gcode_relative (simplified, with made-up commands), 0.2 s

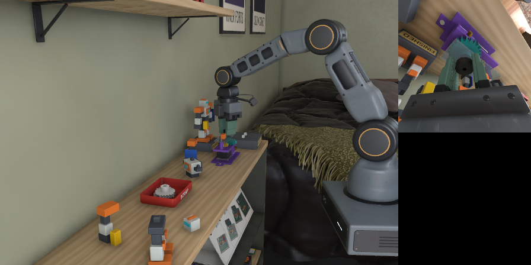R 494 -246 99, 1 0 -100, -62 79 -1, 27. Camera 461 999 414, 10 -96 -25, -99 -10 -2

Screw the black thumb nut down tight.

G91 G1 X0.0 Y0.0 Z0.0 A0.2 B0.2 C-12.1 S37.0
